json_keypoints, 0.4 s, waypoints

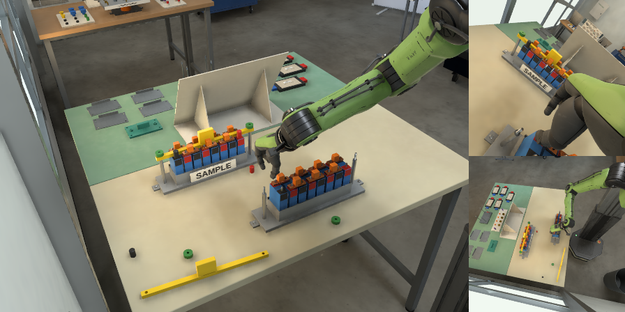R 309 -447 172, -2 -4 -100, 26 -97 3, 16, tips 15 25 124, 15 69 125, 6 43 74, -10 40 66. Base. Camera 634 364 879, -22 -77 -60, -95 31 -4
{"arm": {"points": [311.9, -442.4, 291.9, 304.7, -429.7, 171.5, 314.1, -464.7, 172.7], "thumb": [14.9, 24.8, 123.9], "index": [15.2, 68.8, 125.0], "middle": [6.3, 43.1, 73.9], "ring": [-9.9, 40.0, 65.6]}, "base": [0.0, 0.0, 0.000]}

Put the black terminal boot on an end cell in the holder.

{"arm": {"points": [443.0, -406.9, 291.9, 430.4, -396.6, 171.6, 454.6, -424.1, 172.3], "thumb": [14.7, 24.6, 123.9], "index": [15.0, 68.5, 125.0], "middle": [6.1, 43.6, 73.7], "ring": [-9.9, 40.1, 65.3]}}
